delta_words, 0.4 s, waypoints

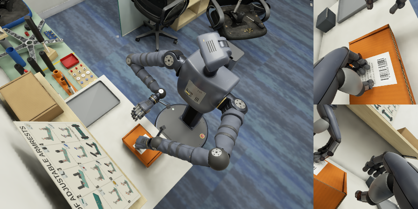R -34 1148 480, -54 65 -54, -46 -76 -46, 47, tips 15 16 125, 21 78 126, 4 78 126, -13 79 122, -27 81 110. L 12 1182 319, 11 99 -6, 89 -12 -44, 22, tips 15 -31 124, 21 -71 127, 4 -66 127, -13 -63 122, -27 -65 109. Base. Camera 2015, 7 89 45, 100 -7 0

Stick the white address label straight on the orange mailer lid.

R left 23 up 2 away 16 tipaway 1 ccw 1 tipright 1 open 13t500493500i500506500m500506500r500506500l500505500 L right 6 down 10 away 6 tipaway 0 close 5t500500500i500507499m501504498r500500500l500500500 B500500500
